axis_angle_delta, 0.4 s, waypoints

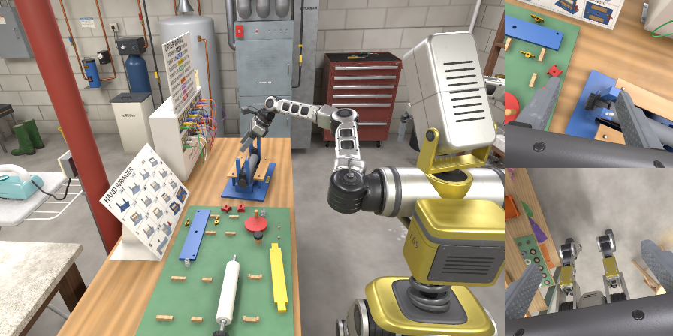R 395 -81 361, 0 0 -100, 0 -100 0, 110. L 505 543 280, -4 60 -80, 100 8 0, 62. Base. Camera -619 390 833, 86 9 -50, 8 -100 -4

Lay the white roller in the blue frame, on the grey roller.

right position: 0.0 0.0 0.0
left position: -14.2 -0.1 -4.3; rotation: -0.38 -0.09 0.92 24.9
base: 0.0 0.0 0.0
